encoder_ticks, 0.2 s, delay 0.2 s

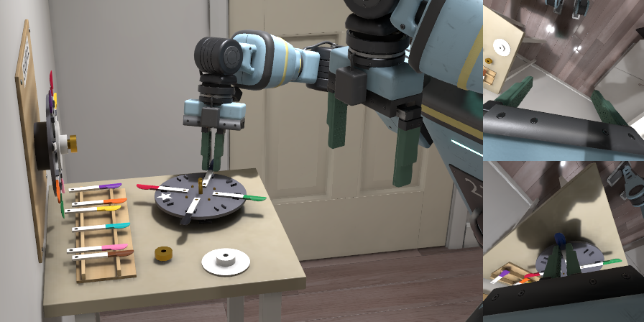R joints -6 71 55 117 92 -94 -33, 375 -502 50, 21 20 -96, -73 69 -1, 11. L joints 159 16 -87 80 -58 107 -111, 474 53 322, 0 0 -100, 0 100 0, 110. Torso joints 301. Base. Camera 1056 701 735, -47 -76 -44, -85 53 0
1976,2853,2672,3380,3090,983,1668,11,3857,2229,1054,2953,1390,3265,790,110,301,0,0,2048

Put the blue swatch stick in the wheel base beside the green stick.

1973,2846,2667,3380,3083,987,1662,8,3857,2229,1054,2953,1390,3265,790,110,301,0,0,2048
